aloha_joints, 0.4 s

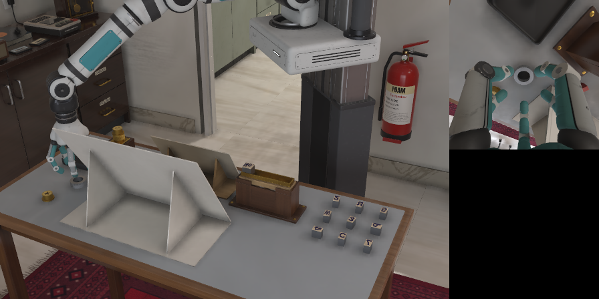R joints -4 79 48 0 53 -115, 762 47 67, 0 0 -100, -49 87 0, 67, tips 0 -42 147, 40 -13 147, 24 33 147, -24 34 147, -40 -13 146. Torso joints 788. Base. Camera 738 1524 880, -25 -84 -48, -95 30 -3
[-0.067, 1.375, 0.840, -0.003, 0.923, -2.010, 0.43, 0.000, -0.042, 0.147, 0.040, -0.013, 0.147, 0.024, 0.033, 0.147, -0.024, 0.034, 0.147, -0.040, -0.013, 0.146, 0.788, 0.000, 0.000, 0.000]

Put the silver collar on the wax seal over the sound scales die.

[-0.065, 1.435, 0.785, -0.003, 0.918, -2.010, 0.34, 0.000, -0.036, 0.145, 0.032, -0.010, 0.144, 0.019, 0.026, 0.144, -0.019, 0.026, 0.144, -0.031, -0.010, 0.144, 0.788, 0.000, 0.000, 0.000]
